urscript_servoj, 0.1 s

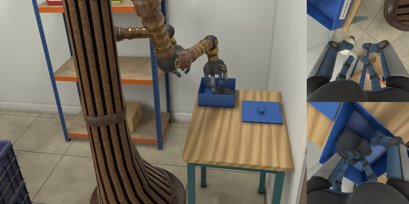R joints -42 16 1 73 -9 -85 -103, 558 121 77, 15 -7 -99, -80 57 -16, 2, tips 0 -3 173, 64 0 179, -1 19 180, -64 0 179. L joints -38 -35 26 123 7 -76 71, 388 304 128, 27 6 -96, -57 -79 -21, 45, tips 0 32 179, 32 0 179, 0 -32 179, -32 0 179. Torso joints 646. Base. Camera -151 -1576 1054, 16 85 -50, 97 -22 -7
servoj([-0.7376, 0.2842, 0.0238, 1.2683, -0.1600, -1.4843, -1.8029]) # right
rq_move(253) # right
set_thumb([0.000, -0.003, 0.173]) # right
set_index([0.064, 0.000, 0.179]) # right
set_middle([-0.001, 0.019, 0.180]) # right
set_ring([-0.064, 0.000, 0.179]) # right
servoj([-0.6713, -0.6188, 0.4512, 2.1497, 0.1177, -1.3343, 1.2370]) # left
rq_move(196) # left
set_thumb([0.000, 0.032, 0.179]) # left
set_index([0.032, 0.000, 0.179]) # left
set_middle([0.000, -0.032, 0.179]) # left
set_ring([-0.032, 0.000, 0.179]) # left
set_torso([0.646])
set_base([0.000, 0.000, 0.0000])

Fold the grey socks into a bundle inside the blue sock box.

servoj([-0.7441, 0.2923, 0.0168, 1.2058, -0.1720, -1.4328, -1.7587]) # right
rq_move(255) # right
set_thumb([0.000, 0.003, 0.170]) # right
set_middle([0.000, 0.008, 0.175]) # right
servoj([-0.6716, -0.6180, 0.4517, 2.1489, 0.1178, -1.3344, 1.2366]) # left
set_middle([0.000, -0.033, 0.179]) # left
set_ring([-0.033, 0.000, 0.179]) # left
set_base([0.000, 0.000, -0.0001])
